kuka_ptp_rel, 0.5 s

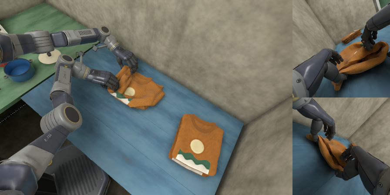R joints -62 60 -38 20 -24 -97 107, 443 211 822, 33 -23 -91, 80 -44 40, 40, tips 15 19 124, 21 74 125, 4 75 125, -12 75 121, -28 76 110. L joints 52 56 -72 41 125 -75 -93, 566 264 822, 11 -50 -86, -43 76 -50, 41, tips 15 -19 125, 21 -75 125, 4 -75 126, -13 -75 121, -27 -77 109. Torso joints 562. Base. Camera 294 -283 1531, 33 42 -84, 87 -48 11

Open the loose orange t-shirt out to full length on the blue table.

R: PTP_REL {A1 0.61, A2 -0.34, A3 0.96, A4 2.31, A5 0.83, A6 0.20, A7 0.29}
R: GRIP(40.6)
L: PTP_REL {A1 1.55, A2 0.71, A3 -1.13, A4 2.19, A5 -2.07, A6 0.71, A7 1.83}
L: GRIP(41.0)
